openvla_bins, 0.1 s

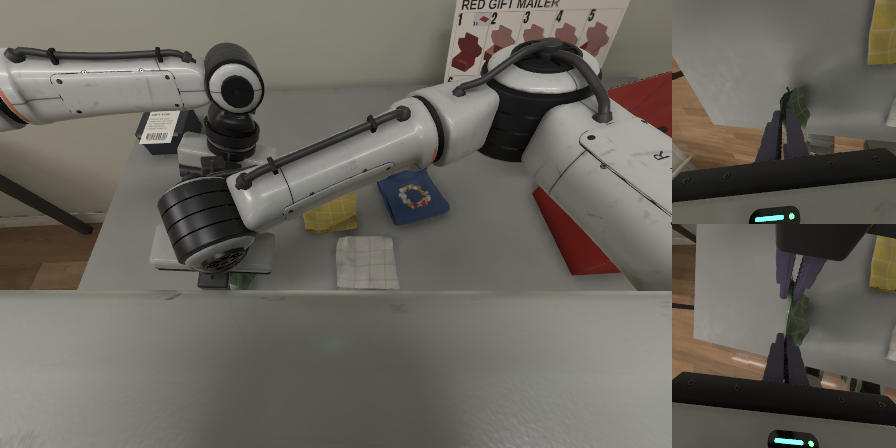R -190 75 457, -33 30 90, 95 10 31, 3. L -195 3 494, -29 67 68, 95 10 31, 8. Base. Head 0 62. Camera 567, 0 -47 -88

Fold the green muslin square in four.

129 130 131 128 125 130 0 129 130 131 128 125 130 9 128 128 128 128 128
